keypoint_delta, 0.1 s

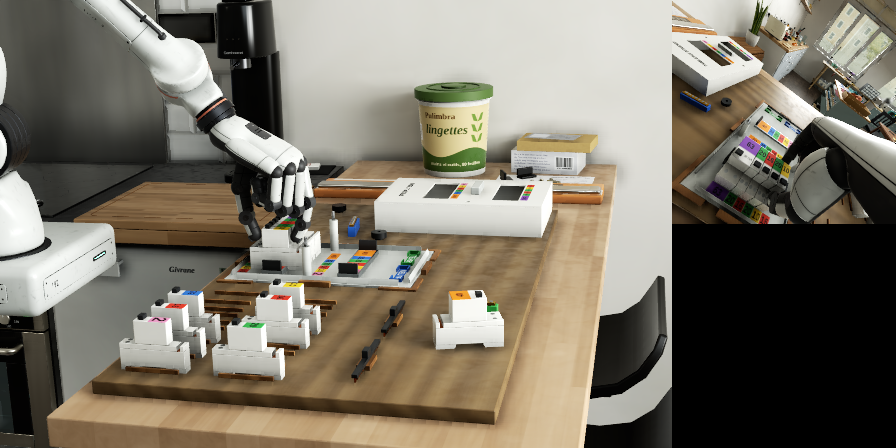R -114 457 1735, 0 100 2, 97 1 -25, 28, tips 21 32 177, 21 101 178, 9 61 98, -14 59 85, -31 57 78. Base. Camera 544, -1 25 97, 100 4 0

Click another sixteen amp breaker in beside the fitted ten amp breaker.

R501475491494499501505499499t500496500i500504500m500500503r500498507l500500502 B500500500
